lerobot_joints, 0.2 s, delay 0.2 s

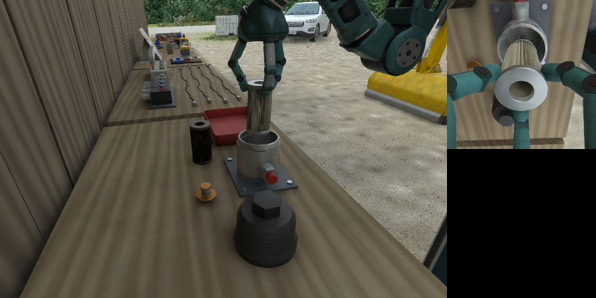R joints -53 11 126 -20 -100 -158, 328 269 223, 0 1 -100, -93 -36 -1, 49, tips 0 -34 152, 28 16 152, -27 16 152. Torso joints 831. Base. Camera 13 728 364, 60 -65 -47, -74 -67 -3
{"j1.pos": -53.2, "j2.pos": 10.7, "j3.pos": 126.2, "j4.pos": -20.3, "j5.pos": -100.4, "j6.pos": -158.2, "grip.pos": 33, "thumb_x.pos": 0.0, "thumb_y.pos": -33.8, "thumb_z.pos": 152.0, "index_x.pos": 28.4, "index_y.pos": 16.4, "index_z.pos": 152.3, "middle_x.pos": -27.1, "middle_y.pos": 15.6, "middle_z.pos": 152.3, "t1.pos": 831.0, "forward.pos": 0.0, "left.pos": 0.0, "turn_left.pos": 0.0}

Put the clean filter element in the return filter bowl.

{"j1.pos": -53.2, "j2.pos": 5.9, "j3.pos": 120.4, "j4.pos": -19.9, "j5.pos": -90.5, "j6.pos": -154.5, "grip.pos": 23, "thumb_x.pos": 0.0, "thumb_y.pos": -24.5, "thumb_z.pos": 149.1, "index_x.pos": 7.4, "index_y.pos": 10.4, "index_z.pos": 144.2, "middle_x.pos": -6.6, "middle_y.pos": 11.6, "middle_z.pos": 145.4, "t1.pos": 831.0, "forward.pos": 0.1, "left.pos": 0.0, "turn_left.pos": 0.0}
